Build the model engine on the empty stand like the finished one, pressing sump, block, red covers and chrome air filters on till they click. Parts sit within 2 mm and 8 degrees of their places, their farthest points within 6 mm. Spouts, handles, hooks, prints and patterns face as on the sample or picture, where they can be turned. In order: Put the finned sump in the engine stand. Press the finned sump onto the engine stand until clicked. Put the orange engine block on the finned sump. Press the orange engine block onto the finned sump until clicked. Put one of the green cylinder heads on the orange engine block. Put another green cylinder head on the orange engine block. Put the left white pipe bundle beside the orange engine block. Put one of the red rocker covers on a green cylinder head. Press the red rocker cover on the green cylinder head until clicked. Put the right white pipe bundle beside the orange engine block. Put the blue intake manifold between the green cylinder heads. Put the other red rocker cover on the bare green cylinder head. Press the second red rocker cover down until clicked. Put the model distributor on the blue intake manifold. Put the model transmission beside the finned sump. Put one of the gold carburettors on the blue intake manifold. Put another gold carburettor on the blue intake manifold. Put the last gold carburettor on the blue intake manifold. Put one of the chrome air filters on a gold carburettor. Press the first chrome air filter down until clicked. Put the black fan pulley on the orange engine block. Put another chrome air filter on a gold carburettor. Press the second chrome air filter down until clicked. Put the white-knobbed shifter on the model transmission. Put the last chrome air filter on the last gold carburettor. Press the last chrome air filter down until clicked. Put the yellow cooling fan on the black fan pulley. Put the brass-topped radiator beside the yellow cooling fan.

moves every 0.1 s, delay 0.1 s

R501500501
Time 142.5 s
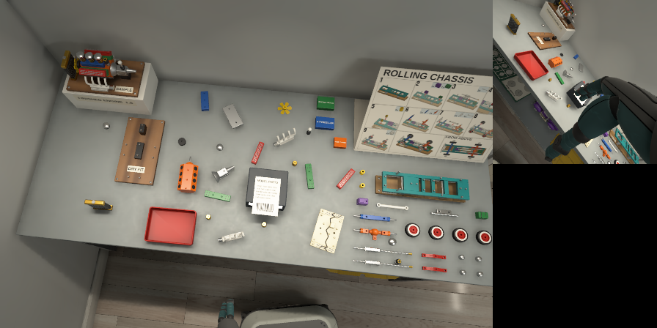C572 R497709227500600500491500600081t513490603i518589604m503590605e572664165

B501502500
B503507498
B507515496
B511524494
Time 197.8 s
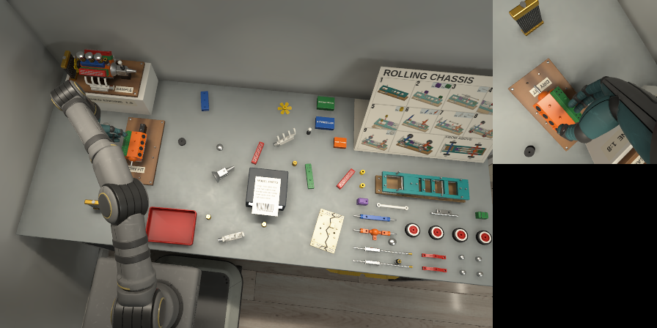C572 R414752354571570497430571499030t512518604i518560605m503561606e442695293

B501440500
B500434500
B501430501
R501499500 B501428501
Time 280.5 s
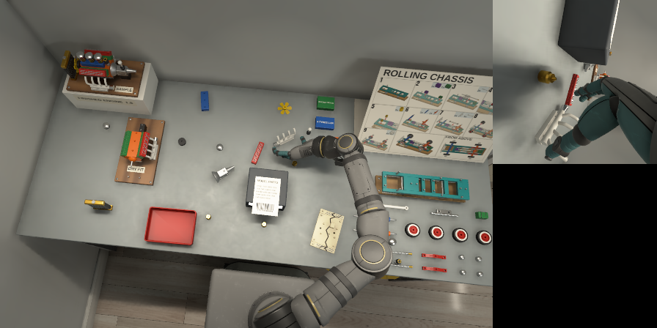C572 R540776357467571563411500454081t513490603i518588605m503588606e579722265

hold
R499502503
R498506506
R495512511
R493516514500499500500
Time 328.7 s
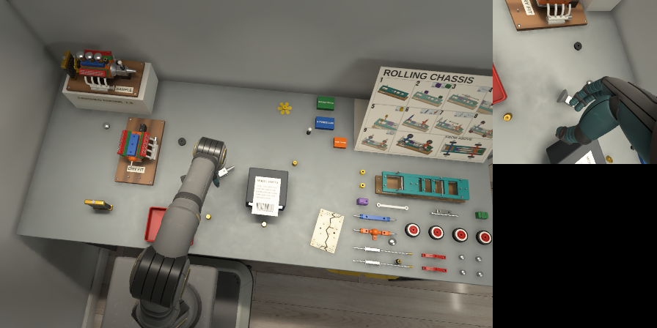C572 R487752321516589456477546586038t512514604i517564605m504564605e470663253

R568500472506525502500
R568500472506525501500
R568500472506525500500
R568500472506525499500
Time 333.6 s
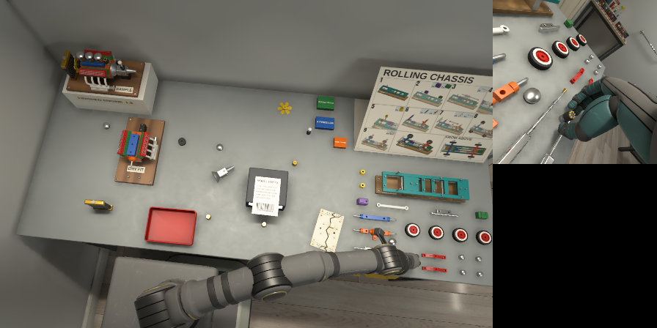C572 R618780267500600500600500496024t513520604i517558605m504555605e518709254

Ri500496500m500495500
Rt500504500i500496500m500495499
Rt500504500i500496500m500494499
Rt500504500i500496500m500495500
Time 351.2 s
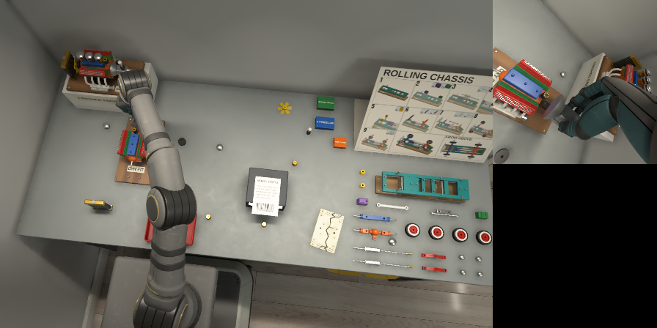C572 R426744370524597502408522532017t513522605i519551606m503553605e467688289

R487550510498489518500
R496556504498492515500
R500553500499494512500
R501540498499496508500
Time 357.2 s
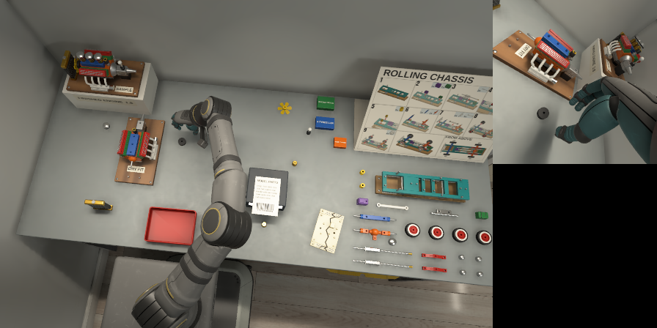C572 R464759362499600500409499541038t513514605i518565605m504565605e496695278

R573500483500512499500
R573500483500512499500
R573500483500513500500e520505477
R574500483500513500500
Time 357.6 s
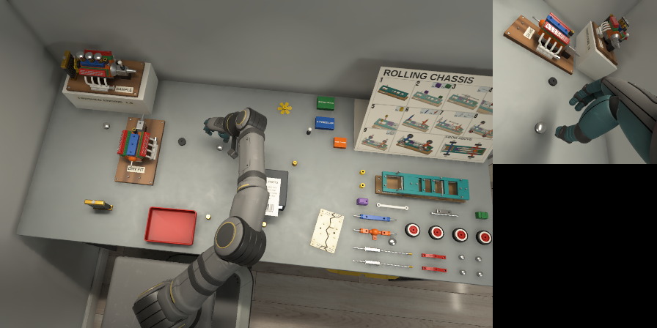C572 R484759357499600499415500552038t513514605i518565605m504565605e503694270

R574500483500513500500
R573500483500512499500
R573500483500512499500
R573500483500513499500
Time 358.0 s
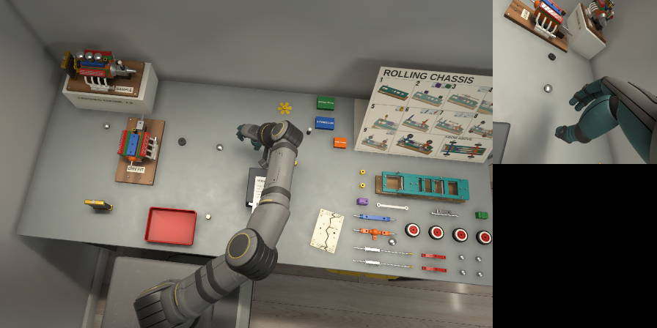C572 R511759351499600500424500565038t513514605i518565605m504565605e509697264

R572501483500513499500
R565508485500512500500
R555517487500511500500
R538532491500509500500
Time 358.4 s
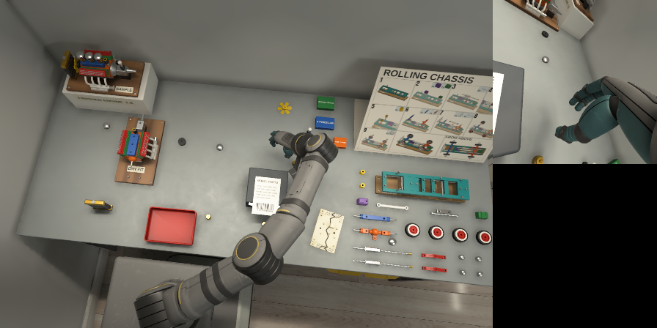C572 R534759346499600500434500575038t513514605i518565605m504565605e513703263

R523542494500508499500
R511542498500506499500
R504533499
R501520500
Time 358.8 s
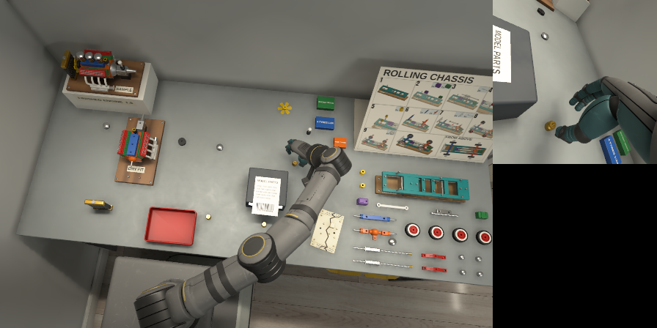C572 R545771344499600500441500581038t513514605i518565605m504565605e515711264

hold
hold
hold
hold
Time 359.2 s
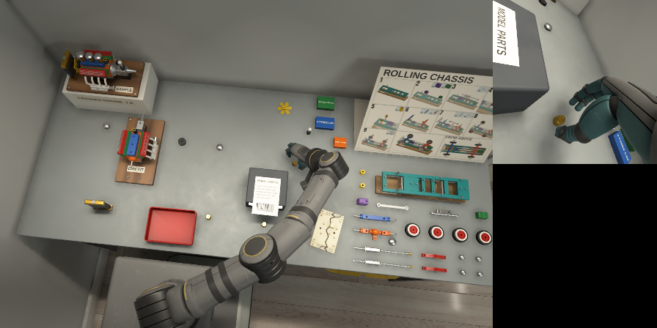C572 R545776343500600500442500582038t513514605i518565605m504565605e515713264

hold
hold
R499500501
R499500502
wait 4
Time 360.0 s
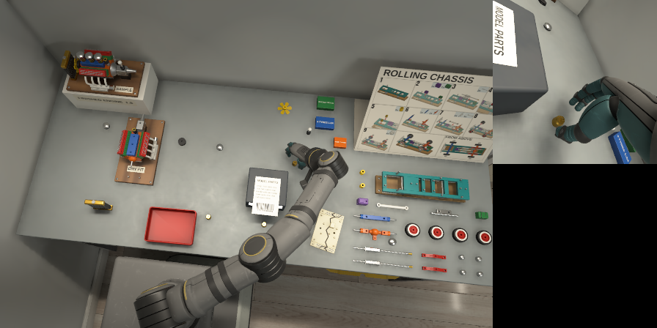C572 R545776344500600500442500582038t513514605i518565605m504565605e515713264

R500508499t500506500i500495500m500495500
R500515498
R500519498t500506500i500495500m500495500
R500517499t500505500i500495500m500495500
Rt500505500i500496500m500495500
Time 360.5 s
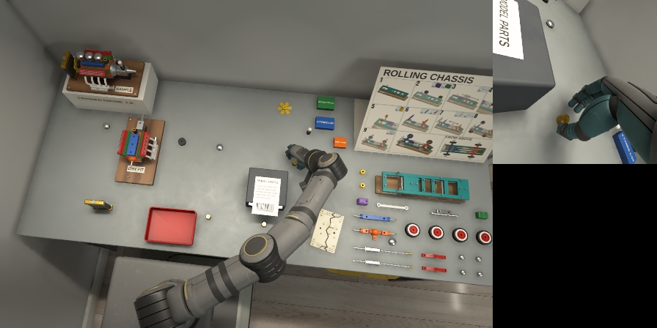C572 R545779344500600500442500582030t513518605i518561605m504561605e515714264

R500505500t500505500i500495500m500495500
Rt500505499i500495500m500495500
Rt499506499i500495500m500495500
Ri500495500m500495500
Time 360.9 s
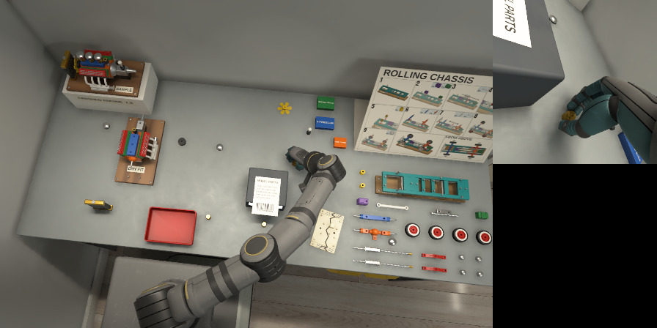C572 R545782343500600500442500582018t513524605i518555605m504554605e516716265

Ri500495500m500495500
Rt500498500i500495500m500499500
Rt500502499i500499499
Rt501508498i500497499m500499499
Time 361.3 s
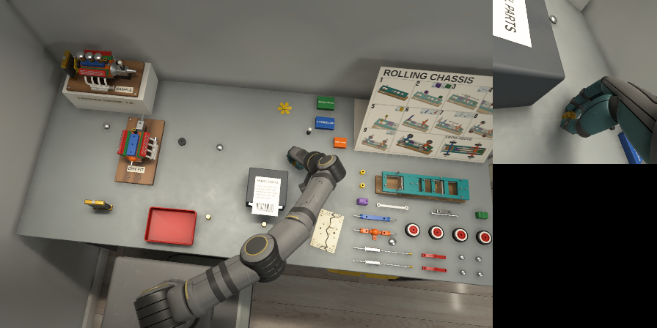C572 R545782343500600500442500582011t512526604i518550606m504550606e516716265

Rt501511497i500497498m500497498
Rt501507498i500497499m500498499
Ri499496499m500497499
hold
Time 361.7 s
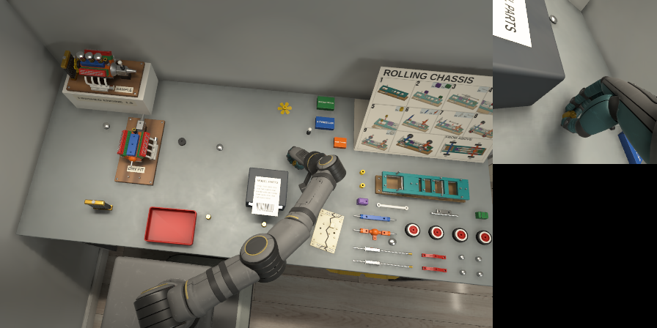C572 R545782343500600500442500582009t513529604i518550605m503551605e516716265

hold
R497496501t500506499
R493492501500499500500
R481486503500495500500
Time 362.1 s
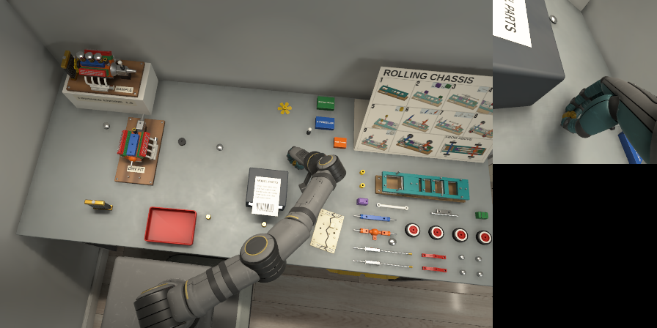C572 R545782343500600500442500582010t513528604i517550605m503550605e516716264

R468483504500492500500
R452482506500488500500e498476492
R441483506500485500500
R434484507500483501500
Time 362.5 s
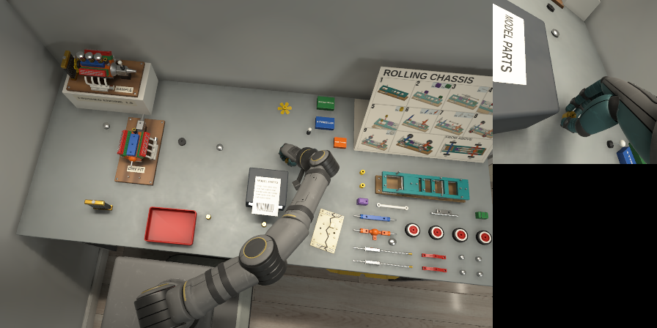C572 R538778344500600500438500579010t513528604i517550605m503550605e515709263

R431484507500482501500t500508498i500495498
R431485508500482501500t500506498i500496498
R431485508500482501500
R431485508500482501500
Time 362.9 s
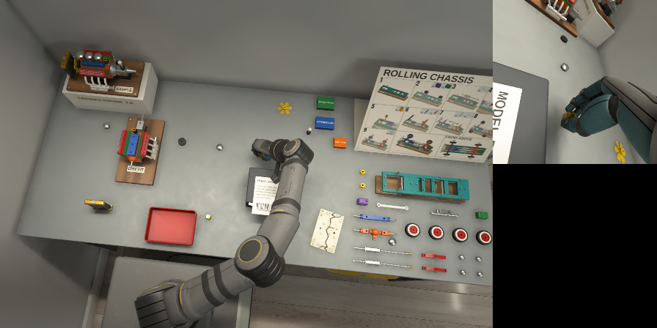C572 R515773347500600500423500564009t513528604i518550605m503550605e513702262

R431485507500482501500i500496499
R431485507500482501500
R431486507500482501500
R431486508500483501500
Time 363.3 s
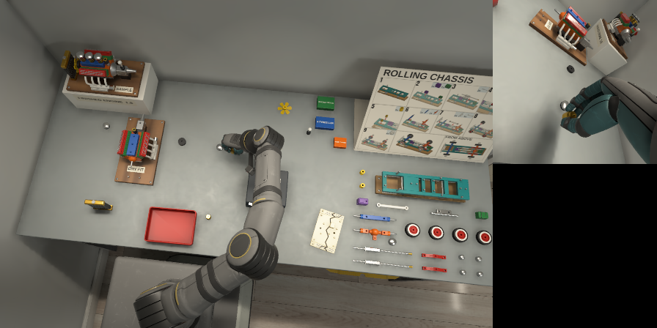C572 R493768349499600500412499547010t513528604i518550605m503550605e508697266

R431486508500483501500
R432485508500483500500
R431485507500482500500e480501524
R431485507500482501500e478503525
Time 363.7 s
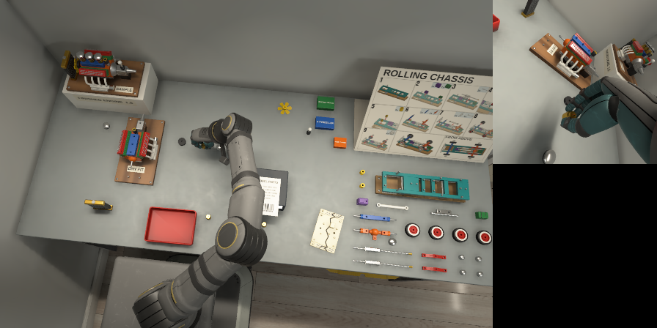C572 R470763352498600500404499529010t513528604i518550605m503550605e502695272

R431485507500482501500
R432485508501482501500
R432485508501482501500
R432486508501483501500
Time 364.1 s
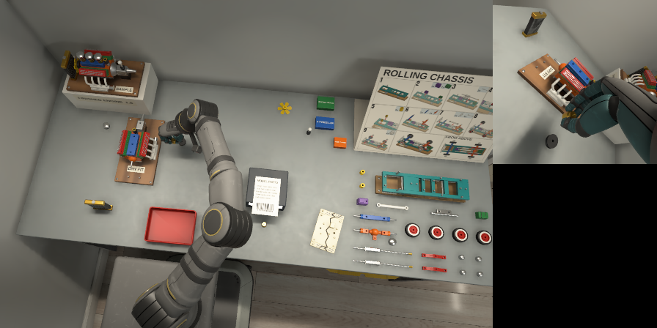C572 R448759354498600500400498509010t513528604i518550605m503550605e494696281

R435488507500484501500
R444493507500486501500
R456499506500489501500t499507498
R473505505500493500500
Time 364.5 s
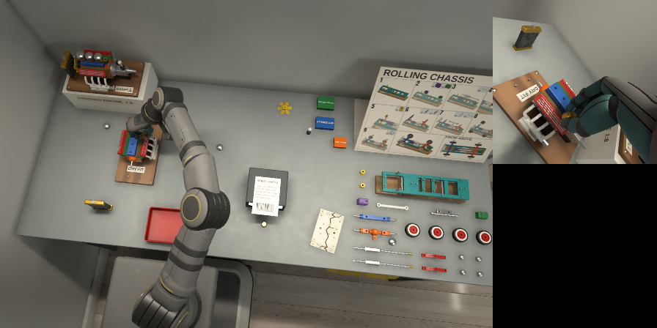C572 R427755356498600499400497491010t513528604i518550605m503550605e482698290

R486507503501496500500
hold
hold
hold
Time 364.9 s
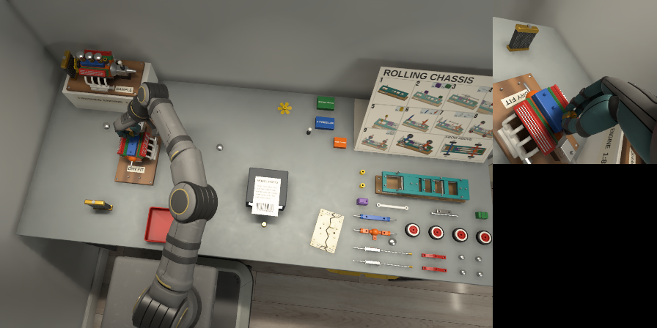C572 R419757358497600500401497484009t512528604i518550605m503551605e477701293

R501500500
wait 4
R501500499
hold
hold
hold
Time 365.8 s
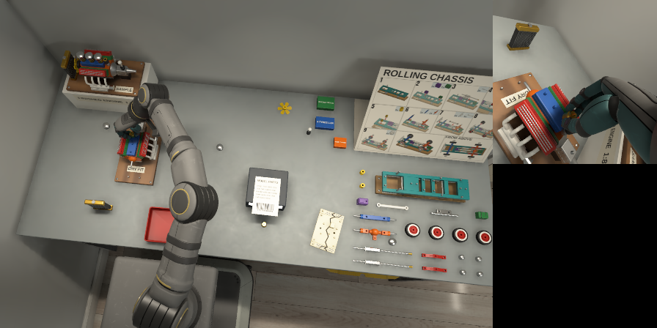C572 R420757357497600500401497484009t512528604i518550605m503551605e477701293

R501500501
R501500502501500499500
R501501502t501506498
R501502501
hold
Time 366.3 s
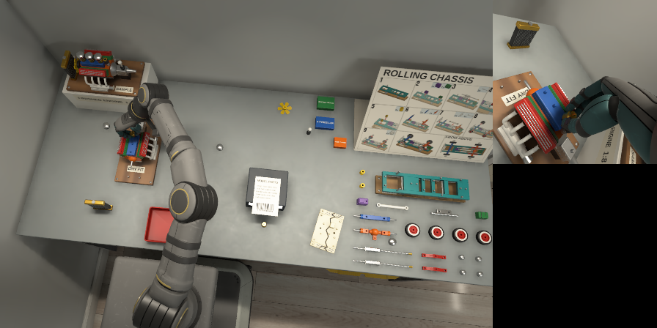C572 R420757358498600501401498484010t512528604i518550605m503551605e477701293

R501502500
R500503500
R500505500
R500506499
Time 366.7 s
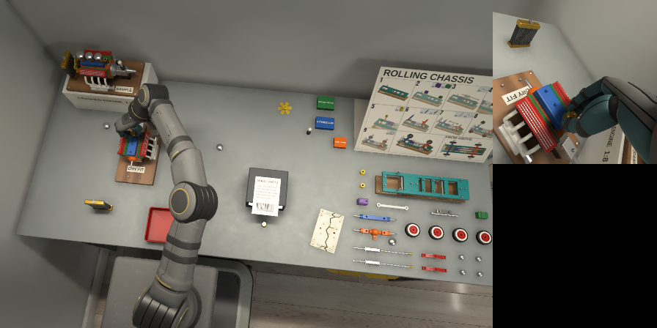C572 R420758358498600501401498484010t513528604i518550605m503551605e477702294

R501506499
hold
R501503500
Rt501508498i499495499m500496499
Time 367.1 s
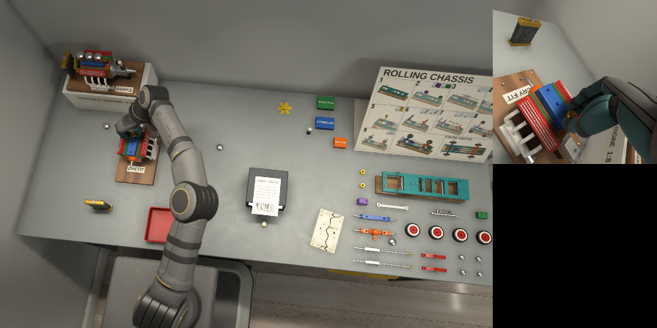C572 R420760358498600501401498484009t513528604i518550605m503550605e477702294

Rt501509497i499494498m500496498
hold
Ri500494498
Rt500505499i500497499m500498499
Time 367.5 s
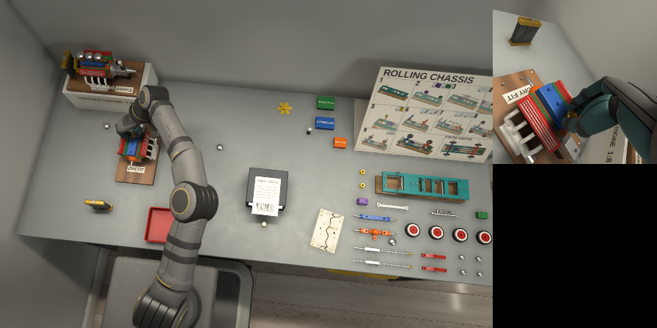C572 R420760358498600501401498484009t513529604i517550605m503550605e477702294

R501499500t500500501i500500501m500500501
Rt500499500i500501500m500501500
Rt500498500i500502500m500502500
R501497500t500498499i500502499m500502499
R500492500t500497500i500503500m500503500
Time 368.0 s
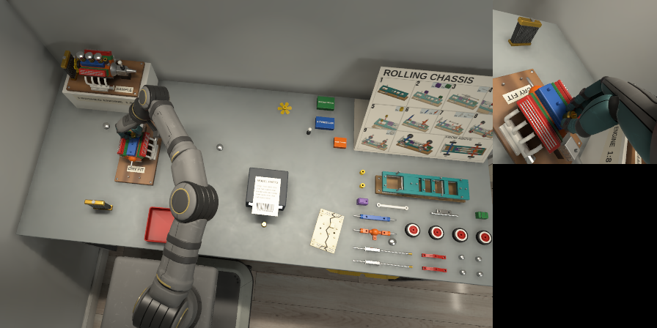C572 R420760358498600501401498484011t512527604i518551606m503551605e477702294

R500487500t500497500i500504500m500504500
R500484499i500504500
R500486499t500498500m500503500
Rt500498500
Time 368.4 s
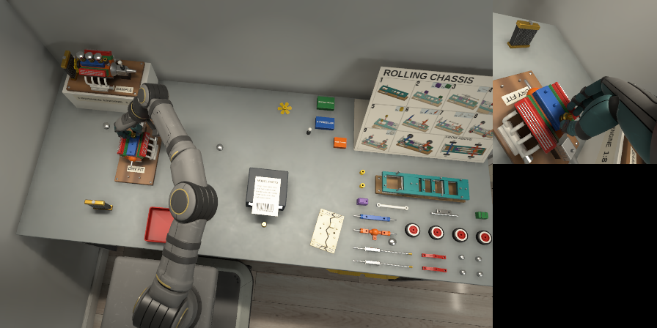C572 R420757358498600501401498484019t512524604i518555605m503556605e476701293

Rm501501500
hold
hold
R505499497t500496500i500503500m500503500
R510499492t501491500i500508500m500508500
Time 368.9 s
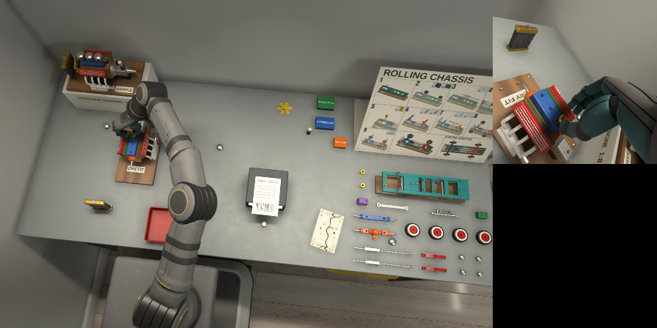C572 R420755358498600501401498484022t512522604i518557605m504557605e476700293

R520498485
R528497478
R539497471501500500500
R547498467501501500500e541482465
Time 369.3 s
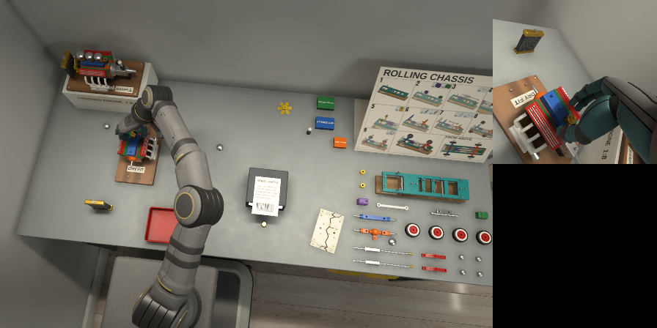C572 R425754354498600501401498484037t513515604i518564605m504564605e481697290

R554499463502501500500
R559499461502501500500
R561499460502501500500
R562499460502501500500
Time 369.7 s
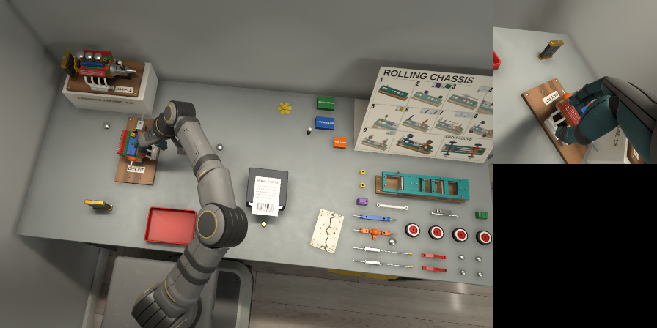C572 R441754343498600504401499485039t513514604i518565605m504565605e495691277

R562500460502501500500
R562500461502501500500
R562500461502501500500
R562500461502501500500
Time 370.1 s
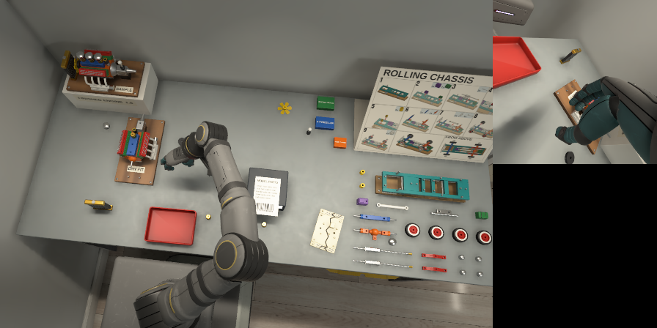C572 R461754330498600507401499487039t513514604i518565605m504565605e504687261

R562500460502501500500
R562500461502501500500
R562500461502501500500e509503456
R562500461502501500500
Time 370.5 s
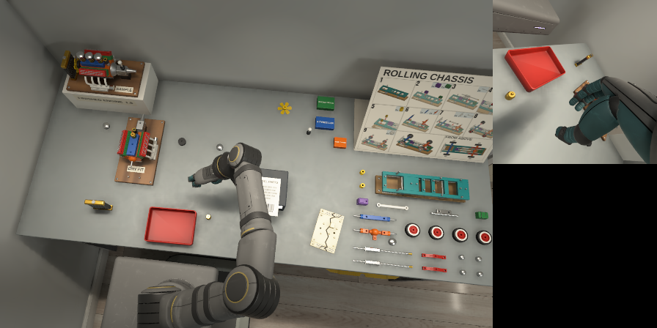C572 R481754318498599510401499488039t513514604i518565605m504565605e509685245

R562500461502501500500
R561500461502501500500
R560502462502501500500
R557506464502501499500
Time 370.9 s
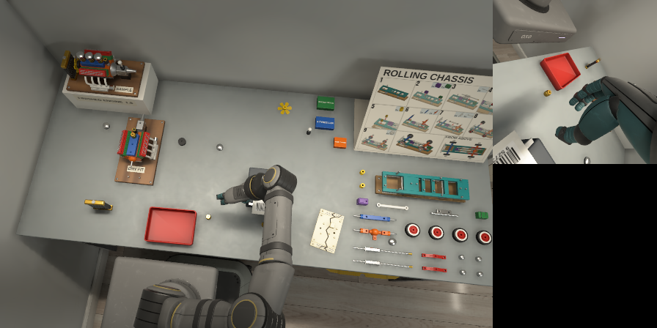C572 R501754305498599513401499489039t513514604i518565605m504565605e511687232

R547518470502501499500
R535531478502501499500
R520545487502501500500
R510552494
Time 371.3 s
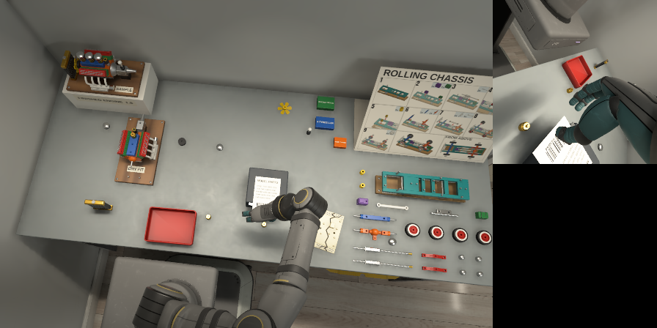C572 R517758295498599516400500490039t513514604i518565605m504565605e513691225

R503547498
R500536500
R500520501
R499509501
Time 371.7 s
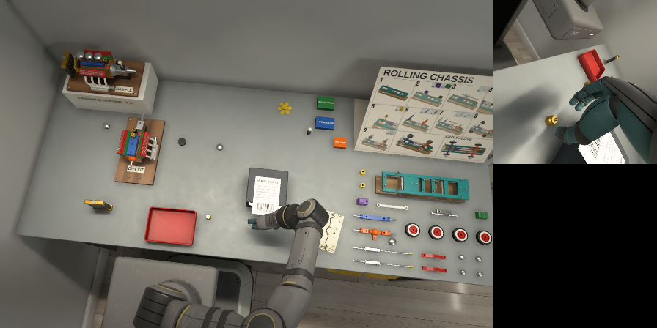C572 R520774293498599517400499491039t513514604i518565605m504565605e516697225

hold
hold
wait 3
R500500501
R500500502
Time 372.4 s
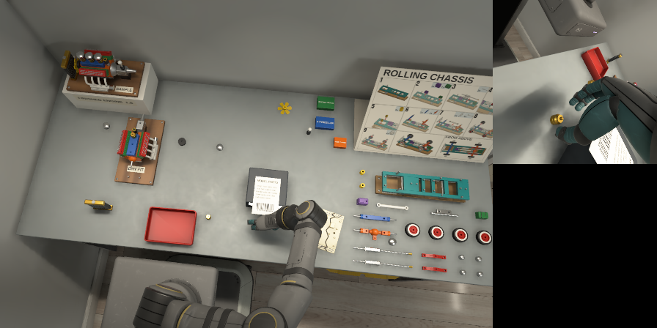C572 R520776293498599517400500491039t513514604i518565605m504565605e517698226

hold
hold
hold
R500509500t500502500i500497500m500497500
R500517500t500504500i500495500m500495500
